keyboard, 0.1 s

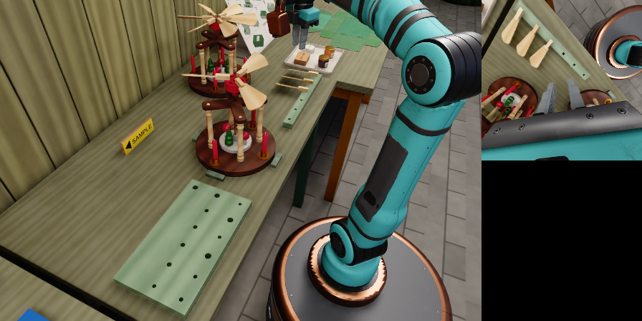R 192 494 1089, 3 100 2, 53 0 -85, 24. Camera 742, 0 68 73, 100 0 0

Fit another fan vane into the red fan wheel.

> d8 f8 w11 e4
